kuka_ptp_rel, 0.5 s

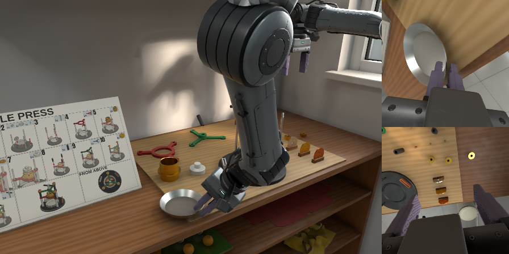R joints 21 1 3 80 0 -101 -3, 552 -273 305, 0 0 -100, 0 -100 0, 94. L joints 6 30 -79 66 34 -45 -4, 326 293 29, 53 31 -79, -69 -39 -61, 12. Torso joints 757. Base. Camera -214 646 505, 80 -48 -36, -51 -86 -1

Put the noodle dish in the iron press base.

R: PTP_REL {A1 -0.10, A2 -0.02, A3 -0.01, A4 0.10, A5 0.01, A6 -0.03, A7 0.01}
L: PTP_REL {A1 -0.06, A2 0.05, A3 0.04, A4 -0.01, A5 -0.03, A6 0.13, A7 0.08}
L: GRIP(0.1)
